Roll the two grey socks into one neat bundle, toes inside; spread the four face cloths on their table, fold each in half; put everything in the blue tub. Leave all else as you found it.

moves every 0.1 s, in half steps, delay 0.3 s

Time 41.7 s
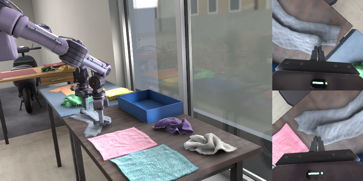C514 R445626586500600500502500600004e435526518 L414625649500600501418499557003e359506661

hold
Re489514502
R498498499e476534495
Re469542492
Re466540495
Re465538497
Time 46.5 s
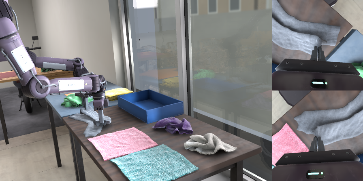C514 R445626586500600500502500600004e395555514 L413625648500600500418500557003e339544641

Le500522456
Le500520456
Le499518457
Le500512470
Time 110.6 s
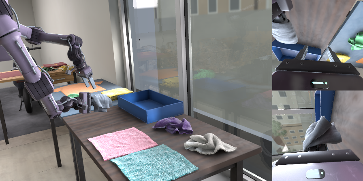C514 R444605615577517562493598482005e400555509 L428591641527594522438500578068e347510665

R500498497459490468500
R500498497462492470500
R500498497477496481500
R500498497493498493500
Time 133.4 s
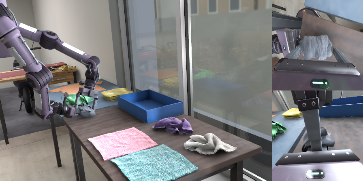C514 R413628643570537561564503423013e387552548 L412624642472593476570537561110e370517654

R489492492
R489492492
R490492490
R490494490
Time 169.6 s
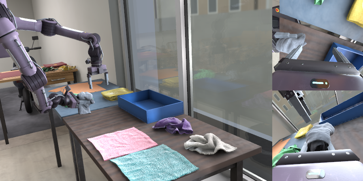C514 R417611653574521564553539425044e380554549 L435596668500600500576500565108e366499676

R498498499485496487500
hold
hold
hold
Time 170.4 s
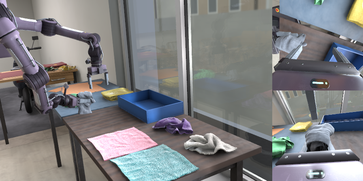C514 R417612653574521564564507423044e382553551 L435596668500600500576500565108e366499676

hold
hold
hold
hold
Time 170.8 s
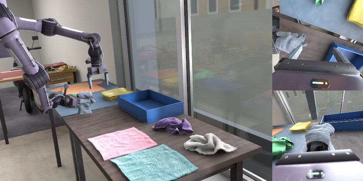C514 R417612653574521564564507423044e382553551 L435596668500600500576500565108e366499676

hold
hold
Re512492511
Re521488518
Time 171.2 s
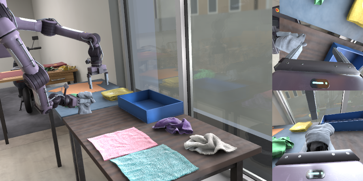C514 R417612653574521564564507423044e382553551 L435596668500600500576500565108e366499676

Re523486519
Re521486518
R498500499498500499500e517488517
R496510502e503496517
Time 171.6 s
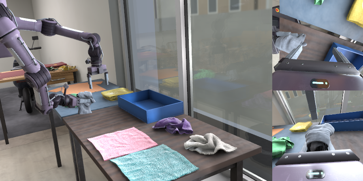C514 R417611653574521564564507423044e384552553 L435596668500600500576500565108e366499676

R496520505497498500500e489502515
R496524502494498501500
R496524502
R497520500497500500500
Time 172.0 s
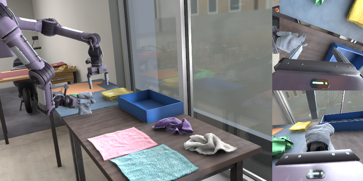C514 R417612653574521564564506423044e387550556 L435596668500600500576500565108e366499676

R500518500496500499500
R501516498497500500500
R501516498497500500500
R502514497
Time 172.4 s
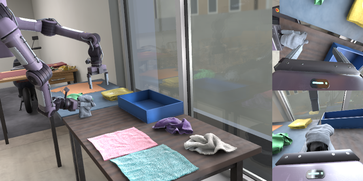C514 R416618654574523564564504424044e383551558 L435596668500600500576500565108e366499676

R504512495
R506512492
R507512490498498499500
R509512491
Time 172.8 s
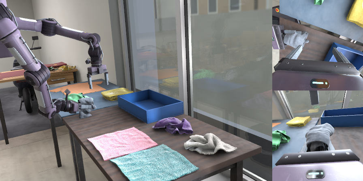C514 R417622654574524563564503424044e380551560 L435596668500600500576500565108e366499676

R510512490497500500500
R511510488
R512506487
R513506485
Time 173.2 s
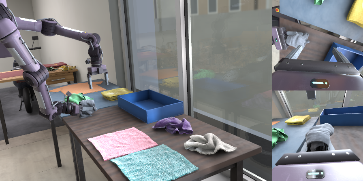C514 R419625653573525563565502424044e379552560 L435596668500600500576500565108e366499676

R515506486498500499500
R516504485
R516502485
R508500489
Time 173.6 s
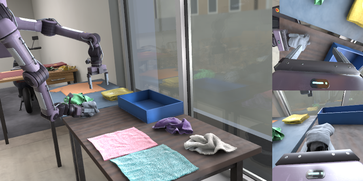C514 R422628651573526563565501424044e379552559 L435596668500600500576500565108e366499676

hold
hold
hold
hold
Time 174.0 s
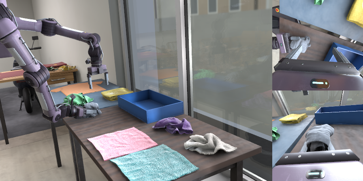C514 R425629648573526563565500424044e381552558 L435596668500600500576500565108e366499676

hold
R498496499
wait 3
R500498497500500500524
hold
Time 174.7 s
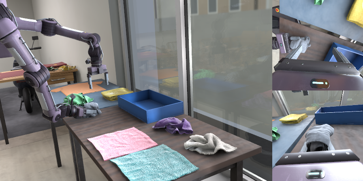C514 R425628648573526563565500424044e381552558 L435596668500600500576500565108e366499676

hold
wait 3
R497498498500498500526
hold
hold
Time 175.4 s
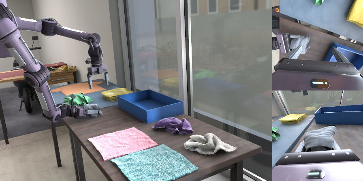C514 R425628648573526563565500424068e381552558 L435596668500600500576500565108e366499676

hold
hold
hold
hold
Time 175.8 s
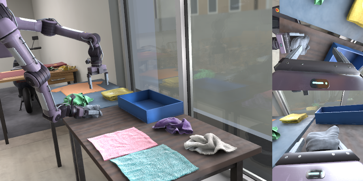C514 R425629648573526563566500424094e381552557 L435596668500600500576500565108e366499676

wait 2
R488496489
R478496479
R473496476
R475494477
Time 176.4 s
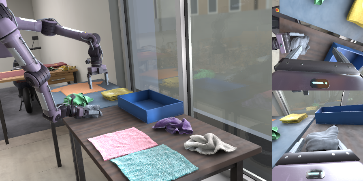C514 R425629648573526563566500424094e381552557 L435596668500600500576500565108e366499676

R476492478
R478492479
R477492481
R477492481
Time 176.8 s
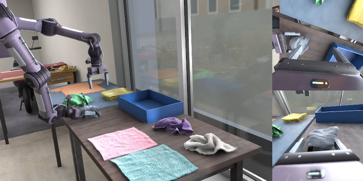C514 R420628644573526563566500425094e383553553 L435596668500600500576500565108e366499676

R477490481499502502500
R478490479495502504500
R480488480494500505500e527492483
R480484483495498506500e529490484
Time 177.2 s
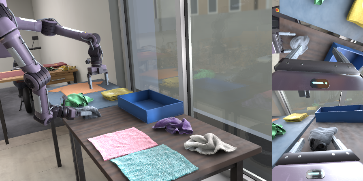C514 R416627640573526563566500424094e384553549 L435596668500600500576500565108e366499676

R480482483496500505500e525492483
R480482483496500505500e519494484
R480480483495500506500
R482480484495500506500
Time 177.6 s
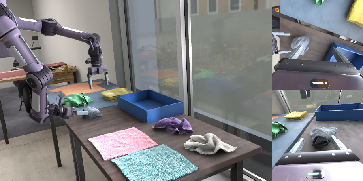C514 R410624636572532562565500424094e389552545 L435596668500600500576500565108e366499676

R490488490
hold
hold
hold
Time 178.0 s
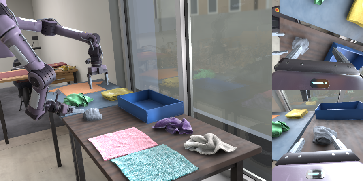C514 R407620632570537561565500424094e393550541 L435596668500600500576500565108e366499676

hold
hold
hold
hold
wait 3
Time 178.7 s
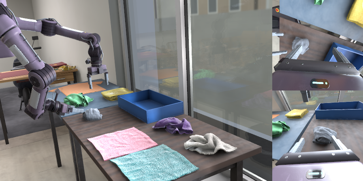C514 R406620632570537561565500424094e393550541 L435596668500600500576500565108e366499676

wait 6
R498496499e507508500
Re515514496 Le504510498
Re518522496 L498496499e504514501
R498498499e518524496 L498494499500500500500e503516502
Re517526497 Le500518503
Re517526497 L498498499e502518501
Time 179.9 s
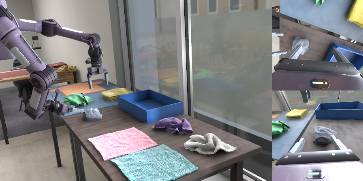C514 R406619632570537561565500424094e395552540 L435596668500600500576500565108e366500677

Re515524496 Le503518500
R498498499e511520498 Le503516500
Re508516499 L497498498e502512497
R498500499 L496500499e505510496
